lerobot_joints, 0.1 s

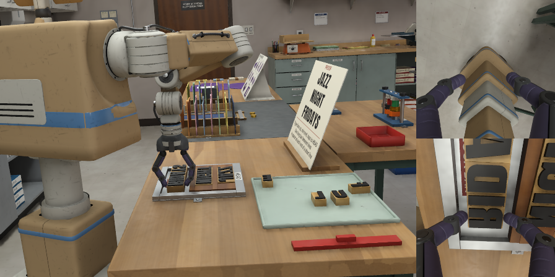R joints 93 25 -119 135 -68 -18 -97, 236 -209 31, 0 0 -100, 38 -93 0, 49, tips 0 -33 146, 0 33 146. L joints 116 46 -122 131 -69 3 -53, 299 299 117, 0 1 -100, 71 -70 0, 56, tips 0 37 146, 0 -36 147. Torso joints 504. Base. Camera -843 -792 467, 89 39 -25, 39 -92 -6
{"right_j1.pos": 93.0, "right_j2.pos": 25.3, "right_j3.pos": -118.6, "right_j4.pos": 134.9, "right_j5.pos": -68.4, "right_j6.pos": -18.2, "right_j7.pos": -96.5, "right_grip.pos": 39, "right_thumb_x.pos": 0.0, "right_thumb_y.pos": -32.9, "right_thumb_z.pos": 145.6, "right_index_x.pos": 0.0, "right_index_y.pos": 32.6, "right_index_z.pos": 146.3, "left_j1.pos": 115.8, "left_j2.pos": 46.1, "left_j3.pos": -122.3, "left_j4.pos": 131.5, "left_j5.pos": -68.9, "left_j6.pos": 3.2, "left_j7.pos": -53.3, "left_grip.pos": 44, "left_thumb_x.pos": 0.0, "left_thumb_y.pos": 36.6, "left_thumb_z.pos": 145.8, "left_index_x.pos": 0.0, "left_index_y.pos": -35.8, "left_index_z.pos": 146.5, "t1.pos": 503.6, "forward.pos": 0.0, "left.pos": 0.0, "turn_left.pos": 0.0}

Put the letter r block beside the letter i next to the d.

{"right_j1.pos": 93.0, "right_j2.pos": 25.2, "right_j3.pos": -118.6, "right_j4.pos": 134.9, "right_j5.pos": -68.4, "right_j6.pos": -18.3, "right_j7.pos": -96.5, "right_grip.pos": 41, "right_thumb_x.pos": 0.0, "right_thumb_y.pos": -33.8, "right_thumb_z.pos": 145.6, "right_index_x.pos": 0.0, "right_index_y.pos": 33.7, "right_index_z.pos": 146.2, "left_j1.pos": 115.8, "left_j2.pos": 46.1, "left_j3.pos": -122.3, "left_j4.pos": 131.6, "left_j5.pos": -68.9, "left_j6.pos": 3.2, "left_j7.pos": -53.3, "left_grip.pos": 44, "left_thumb_x.pos": 0.0, "left_thumb_y.pos": 36.5, "left_thumb_z.pos": 146.2, "left_index_x.pos": 0.0, "left_index_y.pos": -36.2, "left_index_z.pos": 146.6, "t1.pos": 503.6, "forward.pos": 0.0, "left.pos": 0.0, "turn_left.pos": 0.0}
